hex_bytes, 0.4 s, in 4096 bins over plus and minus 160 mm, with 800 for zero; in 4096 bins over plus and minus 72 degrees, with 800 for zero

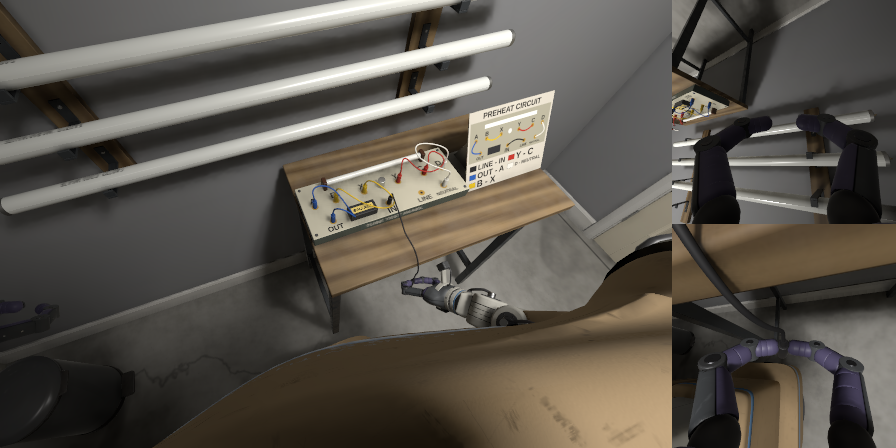R 208 783 281, -46 70 55, 89 31 34, 7, tips 0 -13 129, 0 11 129. L -441 430 117, 5 77 64, -100 0 7, 25, tips 0 21 130, 0 -20 131. Base. Head -21 59. Camera 1440, 0 86 51, 100 0 0

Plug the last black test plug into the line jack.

8557C36EA7F58067FEFFF8008837AD80074B77E800800800800800800CD5800800800800800800800800800800800
